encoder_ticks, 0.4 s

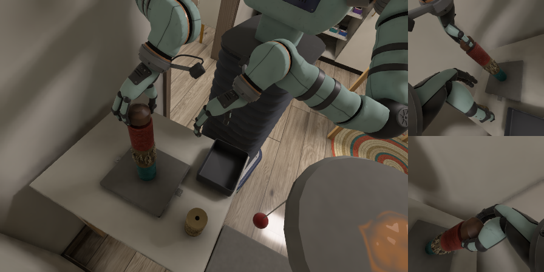R joints 62 22 -50 83 60 -109 103, 573 -56 309, 0 -1 -100, 98 -20 0, 44, tips 14 12 105, 18 68 105, 3 68 105. L joints 43 35 -47 114 60 -95 71, 453 68 273, 0 0 -100, -91 41 0, 70, tips 13 2 105, 18 -81 105, 4 -80 105. Torso joints 340. Base. Camera 766 217 672, -54 -28 -79, -62 77 15
2750,2304,1484,2991,2726,809,3220,44,14,12,105,18,68,105,3,68,105,2532,2450,1514,3342,2727,968,2859,70,13,2,105,18,-81,105,4,-80,105,340,0,0,2048

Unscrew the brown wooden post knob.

2732,2415,1503,2991,2892,1182,2488,30,11,17,104,17,62,104,4,64,104,2532,2450,1513,3344,2727,966,2860,70,13,2,104,18,-81,105,4,-80,105,340,0,0,2048
